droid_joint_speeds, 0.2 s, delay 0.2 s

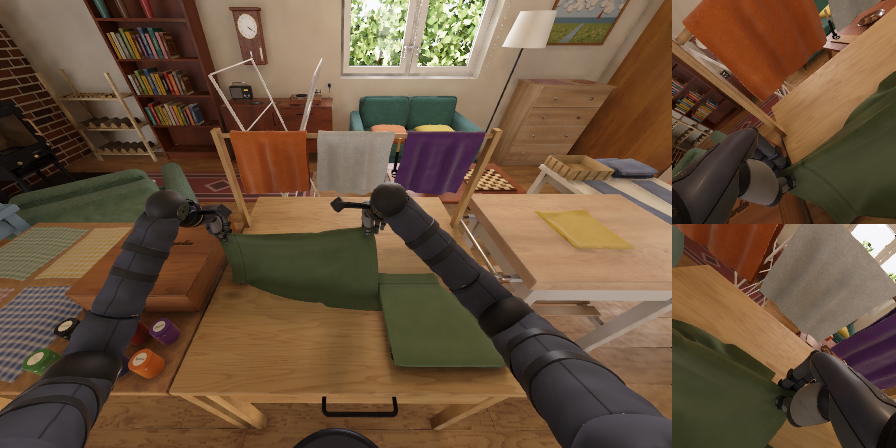R joints 51 18 -44 99 21 -94 44, 613 -91 987, 4 0 -100, 100 -1 4, 0, tips 14 44 122, 22 55 127, 3 53 125, -12 47 122, -28 49 110. L joints 35 36 -13 97 34 -83 14, 617 332 966, 4 0 -100, -100 1 -4, 0, tips 16 -36 124, 22 -53 126, 2 -50 125, -12 -47 122, -27 -49 109. Torso joints 717. Base. Head 0 41. Camera 135 0 1437, 75 0 -66, 0 -100 0

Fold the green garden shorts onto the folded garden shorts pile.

[0.31, -0.03, 0.03, -0.04, 0.17, -0.21, 0.01, 1.00, 0.000, 0.000, 0.000, 0.000, 0.000, 0.000, 0.000, 0.000, 0.000, 0.000, 0.000, 0.000, 0.000, 0.000, 0.000, 0.22, 0.01, 0.00, -0.02, 0.10, -0.12, -0.08, 1.00, 0.000, 0.000, 0.000, 0.000, 0.000, 0.000, 0.000, 0.000, 0.000, 0.000, 0.000, 0.000, 0.000, 0.000, 0.000, -0.005, 0.000, 0.000, 0.00, 0.00, 0.00]
